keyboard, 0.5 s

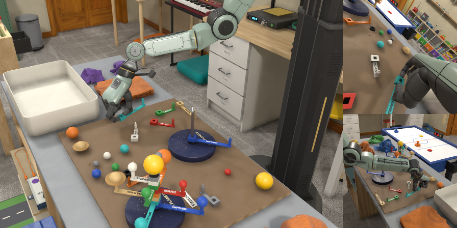R -197 743 1158, 3 100 4, -67 5 -74, 10, tips 23 36 128, 25 75 131, 8 54 76, -13 51 68. Base. Camera 1543, 0 53 85, 100 0 0

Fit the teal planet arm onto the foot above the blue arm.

> d17 r29 s23 e17 j1 x10 ring 0 1 -1
